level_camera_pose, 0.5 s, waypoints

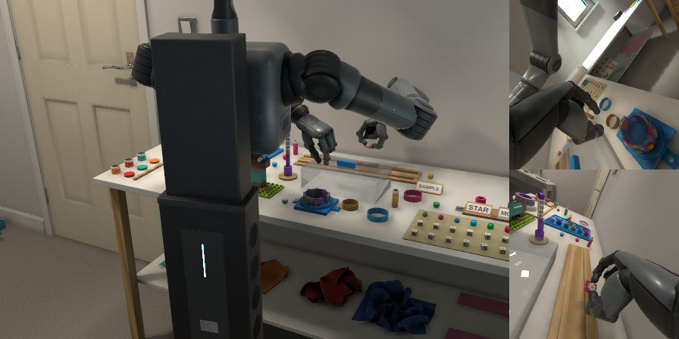R 365 640 1743, -24 97 -4, -63 -12 77, 6, tips 17 29 108, 25 60 109, 6 43 66, -13 41 59. L 180 582 1495, 27 96 -6, -65 23 73, 9, tips 16 -28 123, 25 -65 125, 6 -44 75, -13 -40 67. Base. Camera 725, -1 38 93, 100 3 0
R591660686476597496437488577006t500500500i500500500m500500500r500500500 L545646624527596494435523573009t500500500i500500500m500500500r500500500 B500500500

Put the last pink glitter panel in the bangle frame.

R579637674434575498474480595000t501504499i500496499 L553627642549587507416545530010i499499500m500500499
